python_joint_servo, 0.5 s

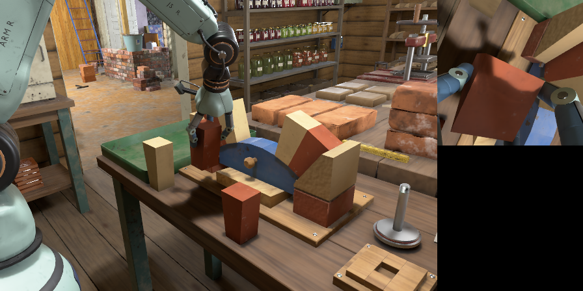R joints 19 13 110 35 49 -34, 451 -57 158, 19 34 -92, 97 -18 14, 46, tips 0 -54 147, 15 12 148, -16 12 148. Torso joints 236. Base. Camera -146 -616 454, 69 62 -37, 65 -76 -4
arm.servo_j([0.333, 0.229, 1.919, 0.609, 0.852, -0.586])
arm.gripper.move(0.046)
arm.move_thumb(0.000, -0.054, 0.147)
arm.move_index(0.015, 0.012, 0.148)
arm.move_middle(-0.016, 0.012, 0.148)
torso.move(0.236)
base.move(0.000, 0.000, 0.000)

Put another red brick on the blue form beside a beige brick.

arm.servo_j([0.487, 0.367, 1.507, 0.594, 1.198, -0.570])
arm.gripper.move(0.031)
arm.move_thumb(0.000, -0.022, 0.141)
arm.move_index(0.005, -0.009, 0.139)
arm.move_middle(-0.005, -0.008, 0.139)
